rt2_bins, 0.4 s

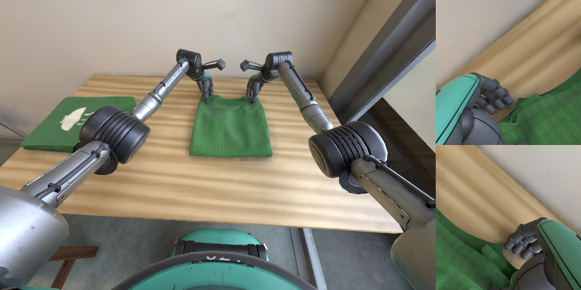R 721 -117 819, -11 9 -99, 99 13 -10, 55, tips 15 12 124, 21 80 125, 4 82 125, -13 81 122, -27 83 109. L 724 81 819, -10 -9 -99, -99 11 9, 55, tips 15 -11 124, 21 -81 126, 4 -81 125, -13 -81 121, -27 -84 110. Base. Head 3 46. Camera 149 4 1248, 57 4 -82, 5 -100 -1

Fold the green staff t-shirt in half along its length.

0 124 127 128 128 132 128 185 128 135 128 128 123 128 128 123 128 128 121 128 128 122 128 124 128 128 128 131 128 184 128 122 128 128 134 128 128 133 128 128 133 128 128 134 128 128 128 128 128 128
